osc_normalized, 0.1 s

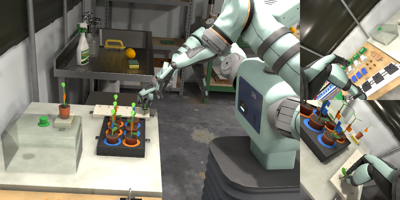R 386 -435 57, 0 0 -100, 100 -3 0, 0, tips 13 30 104, 14 44 106, 5 36 60. L 410 303 434, 0 0 -100, -100 0 0, 81, tips 13 10 103, 18 -89 104, 3 -90 105. Base. Camera 584 955 704, -14 -91 -40, -99 13 7

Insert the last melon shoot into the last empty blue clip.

[0.001, -0.001, 0.026, 0.000, 0.000, 0.000, 1.00, 0.000, 0.000, 0.000, 0.000, 0.000, 0.000, 0.000, 0.000, 0.000, 0.000, 0.000, 0.000, 0.000, 0.000, 0.000, -1.00, 0.000, 0.000, 0.000, 0.000, 0.000, 0.000, 0.000, 0.000, 0.000, 0.000, 0.000, 0.000]
